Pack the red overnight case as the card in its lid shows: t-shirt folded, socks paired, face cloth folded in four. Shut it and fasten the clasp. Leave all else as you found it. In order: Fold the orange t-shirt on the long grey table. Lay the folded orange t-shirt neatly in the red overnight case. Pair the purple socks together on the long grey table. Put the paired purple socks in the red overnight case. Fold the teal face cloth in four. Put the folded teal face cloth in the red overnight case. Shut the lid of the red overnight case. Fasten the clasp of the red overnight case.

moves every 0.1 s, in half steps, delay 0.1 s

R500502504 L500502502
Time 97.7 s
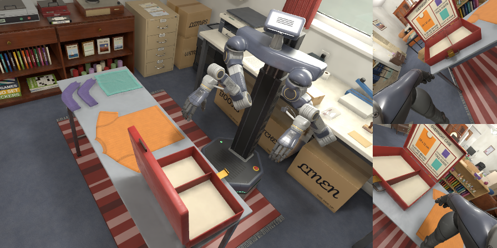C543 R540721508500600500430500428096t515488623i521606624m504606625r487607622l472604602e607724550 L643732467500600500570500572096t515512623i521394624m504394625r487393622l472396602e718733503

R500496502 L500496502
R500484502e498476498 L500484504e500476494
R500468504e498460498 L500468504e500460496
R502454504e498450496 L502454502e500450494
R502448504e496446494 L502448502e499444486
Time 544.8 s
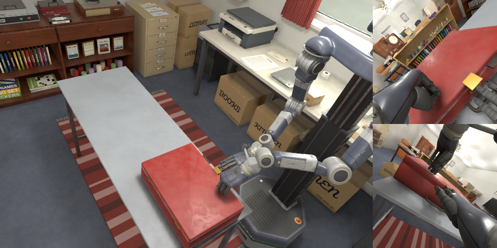C543 R594769454465591479422459453031t555604574i527644597m504657596r482645597l460621588e676712541 L573747419490599496594511531000t511456621i522453624m503447626r487449622l472448609e678700423

Rm499500500 L481486519500504502500
Rm500500501 L468492532500508504500i501497501
Rm500501499 L457496545500510504500
Rm500500501 L452500553498510504500
Rm500502498 L454502553498510504500
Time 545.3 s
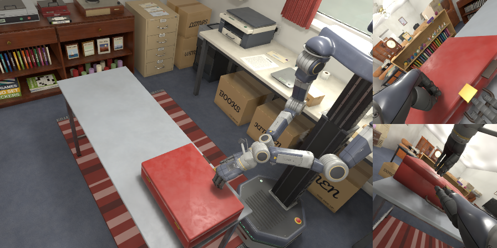C543 R594769454465591479422459453031t555604574i527644597m504657598r482645597l460621588e676712541 L565744427487599497596513525000t511456621i523452625m503447626r487449622l472448609e670695426

Rm500501499 L465506540500508504500
Rm500499501 L478510526500506504500
Rl500499501 L487518515
Rm500497503l500502497 L491520509
Rm500498503 L496514506
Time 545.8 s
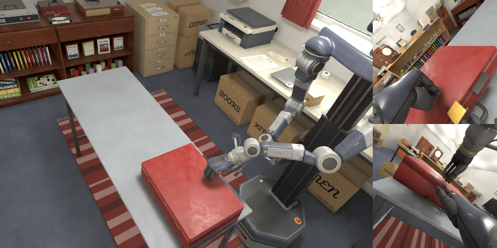C543 R594769454465591479422459453031t555604574i527644597m505656599r482645597l461620589e676712541 L558747434485599496597516520000t511456621i523452625m503447626r487449622l472448609e665691430

Li500499500
Rm500499502
Rm500499501
hold
hold
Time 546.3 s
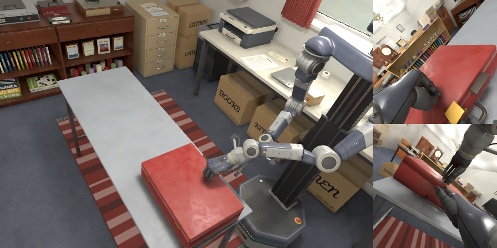C543 R594769454465591479422459453030t555604574i527644597m505653602r482645597l461621588e676712541 L558747434484599497597516520000t511456621i522453624m503448626r487449622l472448609e665691430

L496506504
L496508504
R498500504 L498508504
L498510502
L498514502
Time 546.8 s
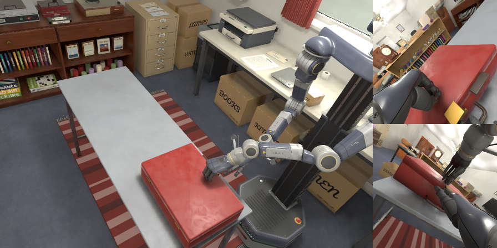C543 R594769454465591479422459453030t555604574i527644597m505653602r482645597l461621588e676712541 L557748435484599497597516520000t511456621i522453624m503448625r487449622l472448609e665691430

R496502504 L500516502500500498500i501497501
L500522504
R494502504 L500526504
R490502501 L502530504t502495499i500499500
R488502499 L502532504t503483495i499506498m501504499
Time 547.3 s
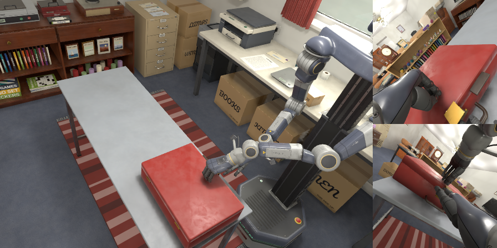C543 R593769454465591479422459453030t555604574i527644597m505653602r482645597l461621588e675713541 L557748434483599496597517519000t511456621i523452625m503449624r487449622l472448609e664690431

R488502499 L504532504t505473488i497513494m501507497
R488502499 Lt506471486i497513494m501508497
R488500499 Li498514493
R488502497 Li501514493
R486502495 Lm502510496
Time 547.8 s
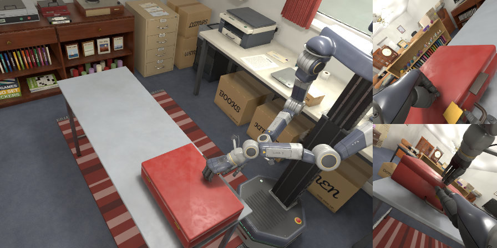C543 R592768454464591478422458453029t555604574i527644597m505652603r482645597l461621588e673713540 L557748435483598496597518519000t510450621i518453624m502447625r487449622l472448609e664691431

R484502495m499501498
R484504497m499502497 Lt509475487i500514493
R484506497
R484506497m500502497 Lt506481490i500510495m502508497
Lt504489495i500506498m501506499
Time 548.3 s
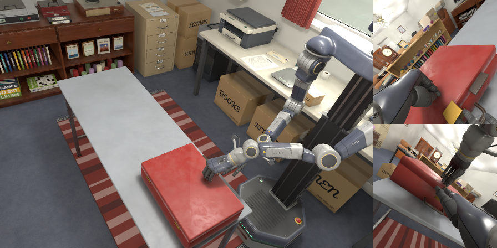C543 R591768453464590478423457453028t555604574i527644597m504651604r482645597l461621588e673713540 L557748435483598496596518519000t512449621i521454624m503447625r487449622l472448609e664691431

Lt502498498i501501500m501503500
Rm500503498 L502534502t501504501i501497501m500501501
Rm499503497 Lt501504501
Rm499503498 Lt502502500
R490506499m499504497 Lt503493497i499503499m500503500
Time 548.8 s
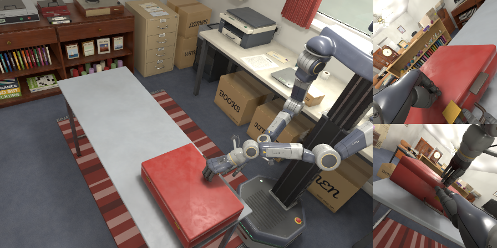C543 R591768453463590478423457453028t555604574i527644597m504651604r482645597l461621588e672713540 L557748435483598496596518519000t512452622i523453625m503447624r487449622l472448609e664691431

R492506501 L502532500t505481491i499509496m501506498
R498508504m500505494 L502530500t506473486i498513493m501509497
R501508508 L502526500
R509508513m499504495 L502522500
R517508513m500500499 L502516498t507478488i501512494
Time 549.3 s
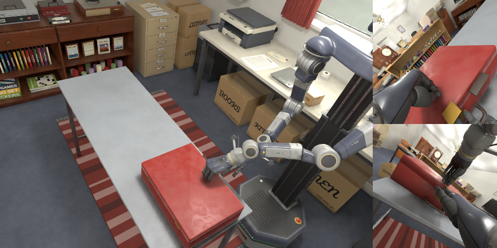C543 R591769454464591479422458453031t555604574i527644597m504656599r482645597l461621588e674713540 L557748435483599497597517519000t510447620i518455623m501447624r487449622l472448609e664691431

R521506514m500498503 L502508496i501513494m504510497
R521504516m500497503 L502500496
R519504515 L502494500t507479488i501513494m503510496
R517502513m500499501 L500488504t504484491i500510496m501508496
R513502511 L498488504t502492495i501505498m501506498
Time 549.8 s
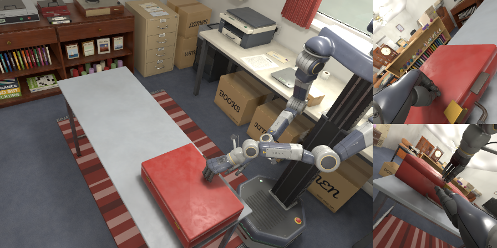C543 R597770457465591479422459453030t555604574i527644597m504653602r482645597l461621588e679711543 L558747434485599497597516520000t513446620i521454624m503447625r487449622l472448609e665691430

R509504509 L498490504t500505501i501498501m501502500
R504502506 Lt499509502i498495501m501500500
Rl500499501 Lt498507502i499496501
Rl499502497 Lt498505502
Lt498504501i501498501
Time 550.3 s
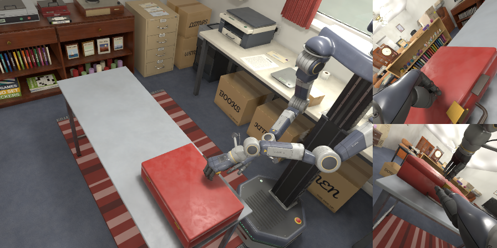C543 R599770458465591479422459453030t555604574i527644597m504654601r482645597l461620589e681711544 L558745434485599497597516520000t513450620i523453625m503448625r487449622l472448609e665691429

L498502504i502496501
R502502506 L498498504t498507501i502495501m500499500r500499500l500499500
R503502508 L498496502t497510502i503491503m499498501r500497500l500497500
R505502508500500502500 L500494502t497515502i502489503m499494501r500493500l500495500
R505502508 L502492502i502494502m499495502r500495500l500495500
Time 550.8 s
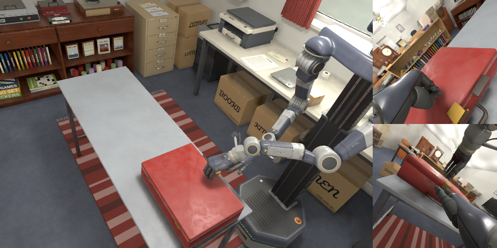C543 R599770459465591479422459453030t555604574i527644597m504654602r482645597l460621588e682710544 L558743434485599497597516520000t513454620i525449626m503446625r487446622l472445609e666691429

R507502511498498502500 L502490500t497513502i501495501m499494501r500495500l500494500
R507500513 L502488500t500505501i499494501m501497500
R509500513498500502500 L504488500t501504501i499491501m501497499r500496500l500496500
R509502513 L506486500t502501501i499492501r500498500
R511502515498500502500 L508484501t502503501i500493499m501497500r500496500l500497500
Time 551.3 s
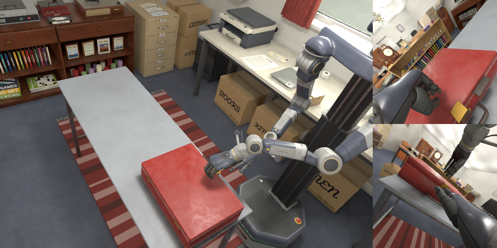C543 R602770461463590478423457453030t555604574i527644597m504654602r482645597l460621588e685709546 L559739434485599497597516520010t511467623i524443627m503440626r487440622l472438609e667692428

R511500515498500502500 L508482499t502501501i499496499r500498500e526514472
R511500517498500504500 L510480497t502504501i499493499m500496500r500496500l500496500e528514470
R511502519498500504500 L514478497t501502501i499496499m500498500r500498500l500498500
R511502519498500504500 L518480497t501505500i499494499m500495499r500495500l500495500
R511502519498500504500 L518480497t501502500i499498499m500498500r500498500l501498500
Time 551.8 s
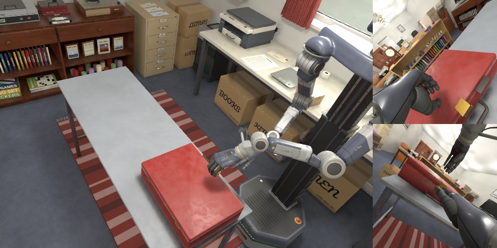C543 R604769465461589476424454454030t555604574i527644597m504654602r482645597l460621588e687707550 L563732432485599497597516520020t514471624i522436626m504436626r487436622l472434609e670694424

R511500519498500504500 L523482494500498500500t501506500i499494500m500494500r500494500l501494500
R510500521498502504500 L527482492t501503501i499497500m500498500r500497500l500497500
R510500523498502504500 L531482490500496500500t501507501i499493500m500493500r500493500l500493500
R510500521496500504500 L535480491498496502500t501502501i500498500m500498500r500498500l500498500
R508500523496500504500 L543480489498496502500t500507500i500493500m500493500r500493500l500493500
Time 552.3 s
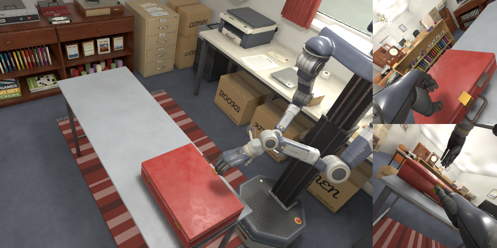C543 R607767469458587475426451455030t555604574i527644597m504654602r482645597l460621588e687705556 L572726429483599496596517522034t515478625i521428626m504428625r487428622l473426610e677699422

R508500523498500504500 L547482487t500501500i500499500m500499500r500499500l500499500
R508498523498500504500 L551482486500496500500t500508500i500492500m500492500r500492500l500492500
R508498523498500504500 L553484486500496500500t500501500i500499500m500499500r500499500l500499500
R504498522498500504500 L557484484500496500500t500508500i500492500m500492500r500492500l500493500
R505498520498500504500 L559486484498496500500t500501500i500499500m500499500r500499500l500499499
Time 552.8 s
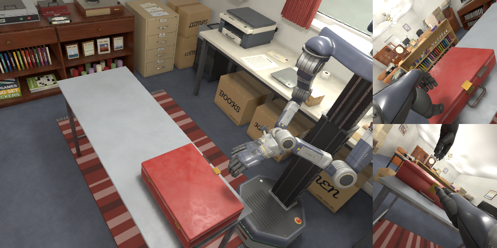C543 R609766474455585473427447456030t555604574i527644597m504654602r482645597l460621588e687703562 L586721424482598495595518526046t515483625i521423626m504423626r487422622l472420610e689705422

R505498520498500504500 L559488484t500508500i500492500m500492500r500492500l501494500
R503498520498500504500e510494499 L559490484500498500500t500501500i500499500m500499500r500499500l500498500
R501498518 L557490484500496502500t500508500i500493500m500492500r500492500l500492500
R501498516498500502500 L555492484t500502500i500498500m500498500r500498500l500498500
R501500514 L553494486t500507500i500493500m500493500r500493500l501496499
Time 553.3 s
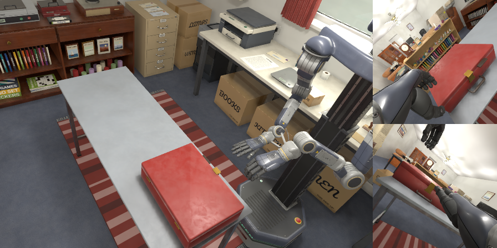C543 R609764477452583471429444457030t555604574i527644597m504654602r482645597l460621588e687701565 L603717419481598494594520528061t515491625i521415626m504414626r487414622l472411609e703711427

R501500516498500502500 L549496488500498498500t500504500i500497500m500497500r500497500l500498499
R499498516498500504500 L545498489500496500500t500506500i500495500m500495500r500494500l499493498
R499500512 L541498491i500496500m500496500
R499500510 L537498493t500504500r500496500l499493498
R499500512498500502500 L533500492t500503500i500497500m501497500r500497500l500496498
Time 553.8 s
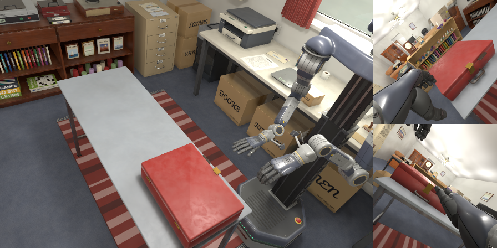C543 R609762480451582470430443457030t555604574i527644597m504654602r482645597l460621588e686699568 L616716415480598494593521530074t515498625i521408626m503408626r487408622l472408608e713714434

R499502510 L531502494498498498500l500497499
R499502510 L528500496t500502500i500498500m500498500l500497499
L524500496500498500500
R499502508500500502500 L522500496
L514500499
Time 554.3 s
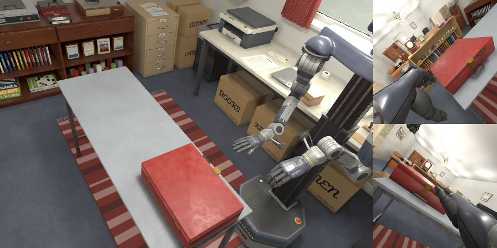C543 R609761481450581470431441458030t555604574i527644597m504654602r482645597l460621588e686699569 L623716413480598493593521531079t515501625i521406626m504406626r487406622l472405607e718714440

hold
R500504506
hold
L498502506
hold
hold
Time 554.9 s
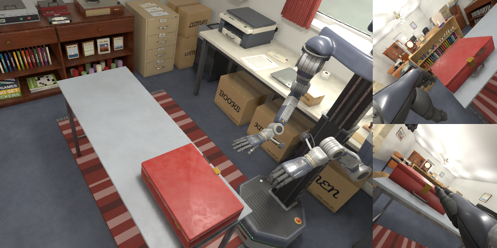C543 R609761481450581470431441458030t555604574i527644597m504654602r482645597l460621588e686699569 L624716412480598493593521531080t515501625i521406626m504406626r487406622l472405607e719714441

R502506506 L498502506
hold
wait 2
Rt502499500i500499501l500499500
R502504504t516486508i499492508m500495505r500499501
Rt523458526i497480519m500484514r501491509l501501499
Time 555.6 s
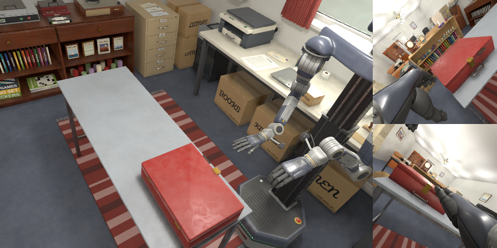C543 R609762481450581470431441458031t559602576i526642599m504653603r482645598l461618591e686699569 L624716413480598493593521531080t515501625i521406626m504406626r487406622l472405607e719714441

Rt507429542i495471522m500468520r503484514l504497503
Rt466411543i496472518m500465516r504468521l508491508
Rt445422526m500470510r504476514l509488510
Rt450450508i499490505m500483504r502484508
Rt474475498m500492502r501491503l503495504
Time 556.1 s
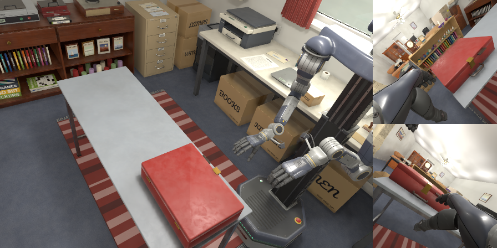C543 R609762481450581470431441458096t528497626i522608623m504610625r487613619l470607600e686699569 L624716413480598493593521531080t515501625i521406626m504406626r487406622l472405607e719714441

Rt490490497
Rt494497499
hold
Rl501500500
hold
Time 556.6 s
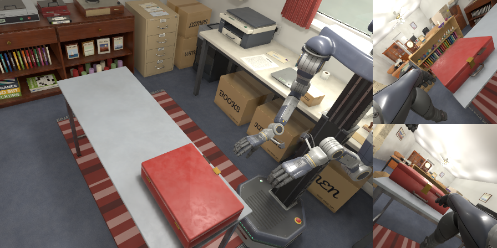C543 R609762481450581470431441458096t515488623i521606624m504607625r487608621l471605602e686699569 L624716413480598493593521531080t515501625i521406626m504406626r487406622l472405607e719714441

hold
hold
hold
hold
hold
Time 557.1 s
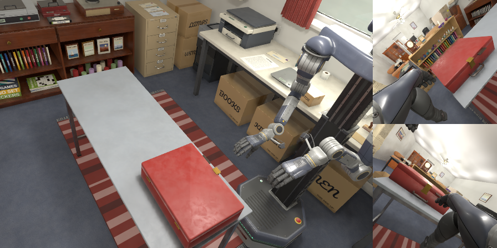C543 R609762481450581470431441458096t515488623i521606624m504607625r487608621l472605602e686699569 L624716413480598493593521531080t515501625i521406626m504406626r487406622l472405607e719714441

hold
hold
hold
hold
hold
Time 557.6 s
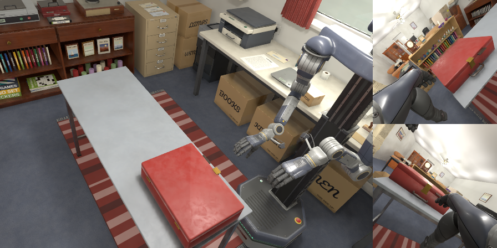C543 R609762481450581470431441458096t515488623i521606624m504607625r487608621l472605602e686699569 L624716413480598493593521531080t515501625i521406626m504406626r487406622l472405607e719714441

done
